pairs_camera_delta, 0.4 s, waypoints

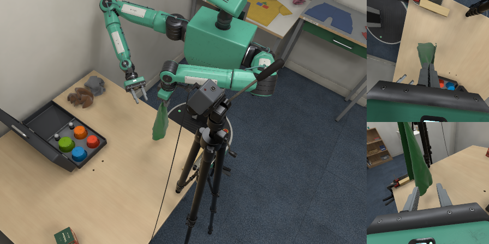R -223 -118 1509, 40 90 -17, -88 33 -35, 40. L -78 -85 1312, -11 57 82, -42 72 -56, 2. Base. Camera 1418, 11 -58 -81

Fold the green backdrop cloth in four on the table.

R: position x=+19 y=+17 z=+7 rotation rx=-0.4 ry=-0.2 rz=-0.6 | L: position x=-7 y=-3 z=-6 rotation rx=+1.1 ry=-6.5 rz=-8.6 grip=-2 | base forward=+0 left=+0 turn_left=+0.0
